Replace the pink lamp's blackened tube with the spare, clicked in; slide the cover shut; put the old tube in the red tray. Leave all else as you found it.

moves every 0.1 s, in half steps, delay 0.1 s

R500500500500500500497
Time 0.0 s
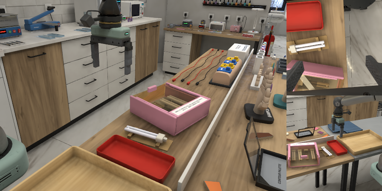C525 R476557420500600500413500549110e392478394

R505502509500508500500
R515506520500520500495
R527512537500536500500
R537516549500550500494
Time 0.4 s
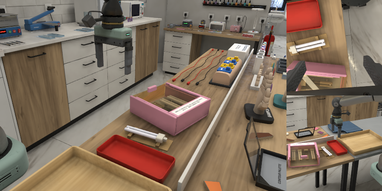C525 R478557422500600500417500556102e393479396

R543520559500558500500
R543520561500560500494
R543520559500562500500
R543520559500562500494
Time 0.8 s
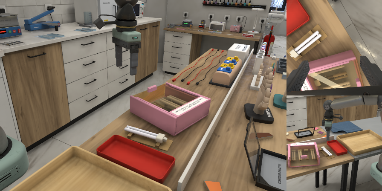C525 R488562436500600500452500588090e402482410

R545520560500560498500
R545518560502560498494
R543518559502562500500
R543520559500562500494
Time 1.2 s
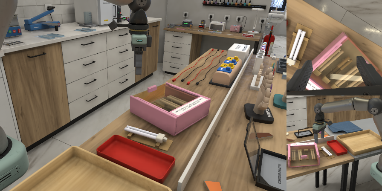C525 R497566449500600500497500600078e410490425

R545520560500560500500
R545520558500560500495e538556557
R544520556500560498500
R543520559502560498497
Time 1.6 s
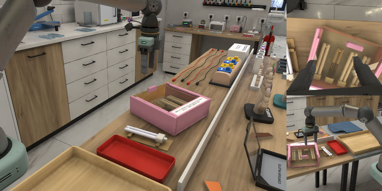C525 R507570462499600499542501591067e419501438

R537516549502550500500
R527512537500536500500
R513506520500522500500
R505502507
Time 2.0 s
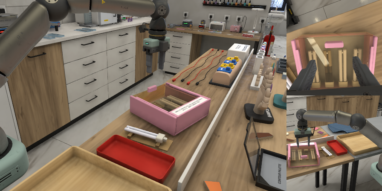C525 R514573472500600499570501572064e427512445

hold
hold
R498502500
R496516501
R494536503
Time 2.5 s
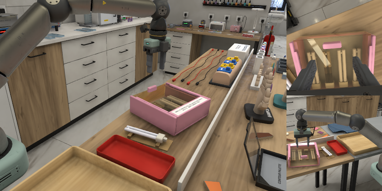C525 R514573472500600500571500570064e428513445

R492556503
R490570503
R490564503
R494552503500502498500
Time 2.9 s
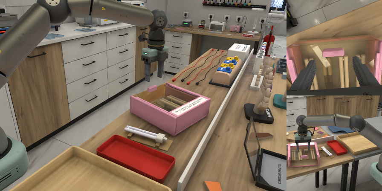C525 R513583473500600500571500570064e427515448

R498538500
R498530500500500500500
R500518500
hold
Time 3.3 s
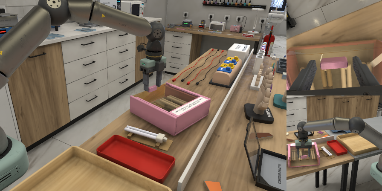C525 R512594473500600500571500570064e426516450

hold
R500500500500500500460
R500500500500500500460
R500500500500500500460
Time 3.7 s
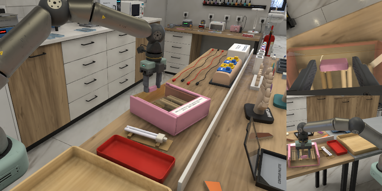C525 R512595473500600500571500570049e427517450

R500500500500500500490
R500500500500500500490
R500500500500500500490
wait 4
R488500514
R472500528e476498516
R456500545e465496521
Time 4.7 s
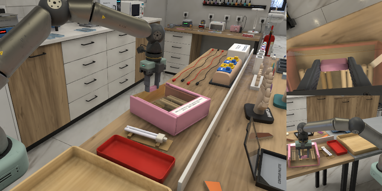C525 R511595474500600500571500570047e426516450

R449500552e460494520
R445500554
R445500556
R445500556
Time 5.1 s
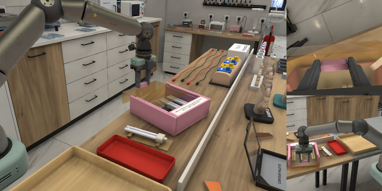C525 R502595483500600500571500570047e418515454

R447498554
R458498542
R472498530
R486500516
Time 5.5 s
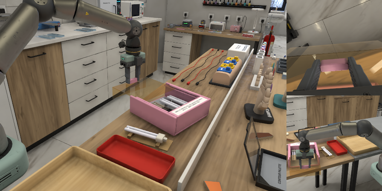C525 R489595496500600500571500570047e410515457

R495500507500500500515
hold
hold
hold
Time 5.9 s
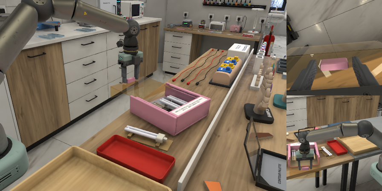C525 R487595498500600500571500570062e409515458

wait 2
R500478500
R503456493500500500497
R524456468
R548470443500500500496
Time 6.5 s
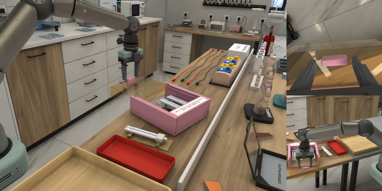C525 R488590498500600500571500570059e409513456

R562488427e533496479
R565500420500500500497e540502482
R567508418e546504479
R569508417500500500497e549506475
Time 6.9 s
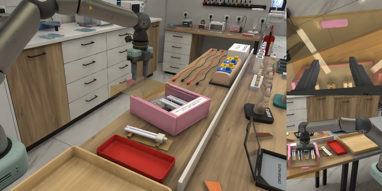C525 R500587483500600500571500570052e416512452

R567508420e551510475
R567508418500500500496e551514475
R567508418
R567508418500500500497
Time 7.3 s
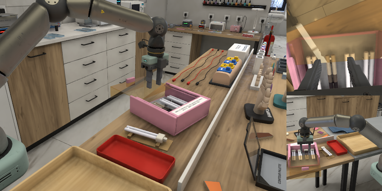C525 R513588467500600500571500570045e428514446

R567508420
R562508425
R548506441
R533504459
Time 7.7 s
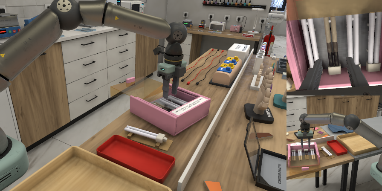C525 R529590447500600500571500570042e440519439

R517502479
hold
R500500500
hold
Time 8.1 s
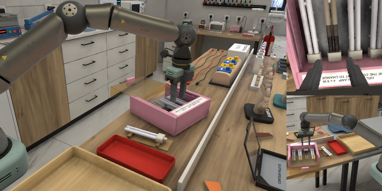C525 R534591441500600500571500570042e445520436

R500504500
R502522500
R504544497
R503556495
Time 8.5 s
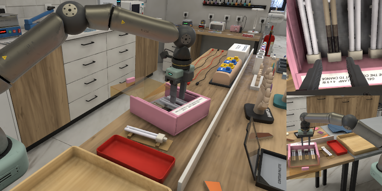C525 R534593441500600500571500570042e445521436

R503556495
R502548498
R502538500
R500520500
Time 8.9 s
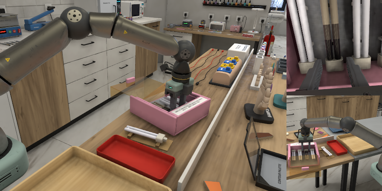C525 R535604441500600500571500570042e447525437

R500508498
hold
hold
R500500500500500500460
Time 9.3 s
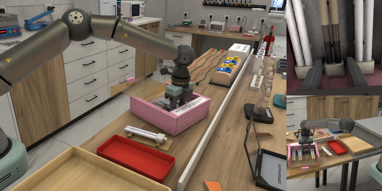C525 R535607440500600500571500570042e447526437

R500500500500500500460
R500500500500500500468
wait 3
R495500507
R490500512
R484500518e484496516
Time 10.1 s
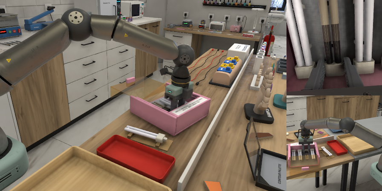C525 R535607441500600500571500570032e447526437

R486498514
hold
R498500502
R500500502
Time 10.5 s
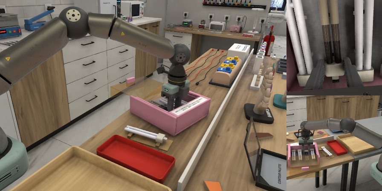C525 R532607443500600500571500570032e445525440

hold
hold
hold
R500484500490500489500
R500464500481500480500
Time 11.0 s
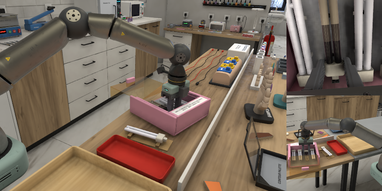C525 R532607444500600500571500570032e445525440

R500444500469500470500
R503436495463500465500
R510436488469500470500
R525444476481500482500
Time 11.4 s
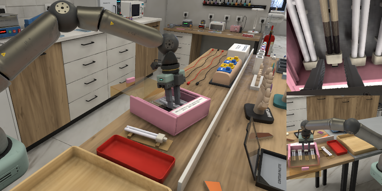C525 R532597443520596480571500570033e432521449

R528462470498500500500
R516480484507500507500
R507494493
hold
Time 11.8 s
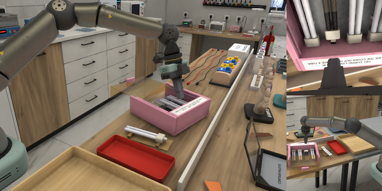C525 R537588438524594476571500570000e433519447

hold
R500500500502500502540
R493504507507500507540
R488508512514500514540
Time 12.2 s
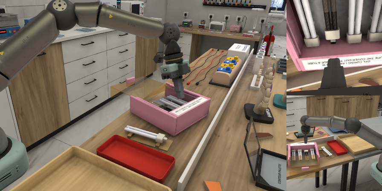C525 R537588439524594477571500570000e434519447

R482512519523502523511
R477514523528502528500
R481510521526500525500
R486506514519500518500
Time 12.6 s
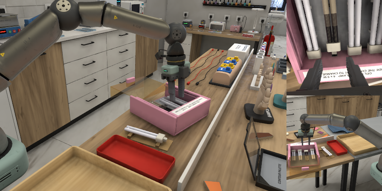C525 R533590442508599491572500569041e439519441

R493502507510500511500
hold
hold
hold
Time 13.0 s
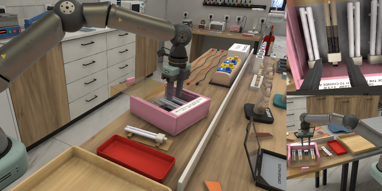C525 R531591445500600500572500570041e442519437

R501522496
R505546493
R507558493
R503558495
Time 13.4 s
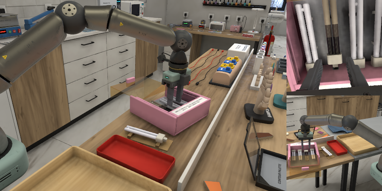C525 R532597444500600500572500570041e443521438

R502550498
R502536500500500498500
R500520500
R500508500
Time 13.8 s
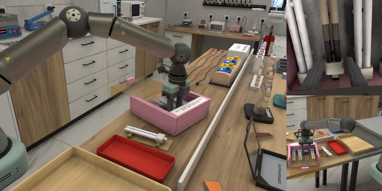C525 R532607443500600500572500569041e445524439

hold
R500500500
R500500500500500500460
hold
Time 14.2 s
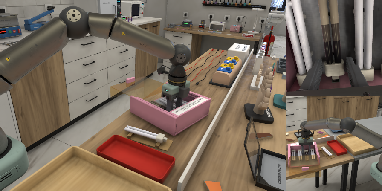C525 R532608443500600500572500569041e445525439

hold
hold
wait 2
R500484500491500491500
R500464500481500480500
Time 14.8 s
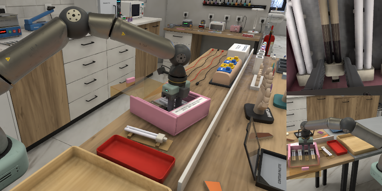C525 R533607443501600499572500569032e445525439

R498444502469498470500e433482554
R502434498463498465500
R510434488469500470500
R523444475481500482500
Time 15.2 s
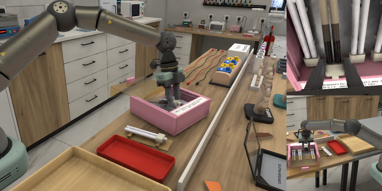C525 R532597443520596480571500570032e433521449

R528462472500500502500
R523472477516500516500
R509482480528496528500
R489488492531486532500
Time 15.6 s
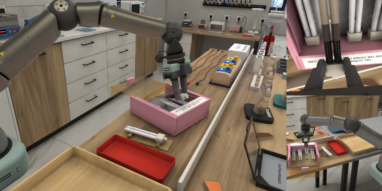C525 R538587438522595478571500570032e435519445

R467494497519466523500
R449502499506448511500
R440506502501440504500
R437508501501440504500
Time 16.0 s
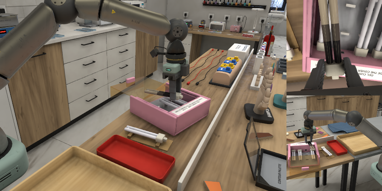C525 R530586436508600495547501588032e438513436

R435508499499440504500
R434510501498438502500e453456484
R434510501501438504500
R433508499501440504500
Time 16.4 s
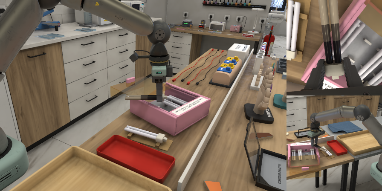C525 R515589437508600498502502600032e427502432

R433508499499440504500
R433508499499438504500
R435508499499438504500
R437510499501440504500
